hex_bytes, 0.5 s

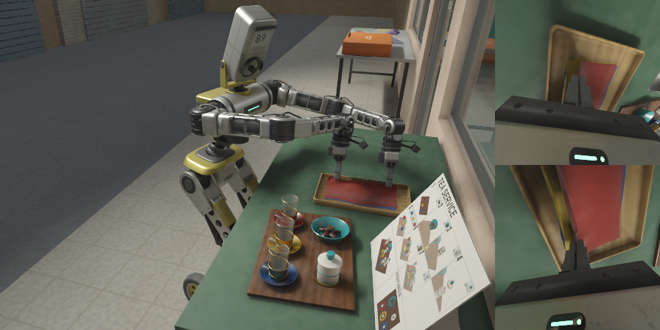R 345 710 1304, -6 97 -24, -30 -25 -92, 2. L 524 710 1247, -3 95 -32, -30 -31 -90, 2. Base. Camera 755, 0 45 89, 100 0 0

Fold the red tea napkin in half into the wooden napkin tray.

7FA7E2809800800800FD97FB7D9804800800800FD6800800800
